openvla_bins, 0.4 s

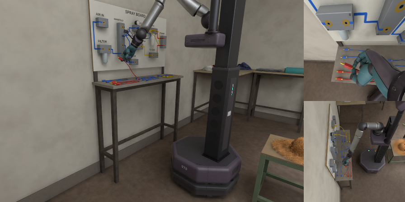R -211 -287 1310, -29 89 -36, -55 15 82, 0, tips 17 34 107, 20 50 108, 6 45 63, -10 43 56, -22 42 51. Base. Camera 996, 2 -97 -25

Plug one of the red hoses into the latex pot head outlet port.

144 55 114 94 158 118 2 129 130 127 128 127 127 128 128 128 128 128 128 128 128 128 128 128 128
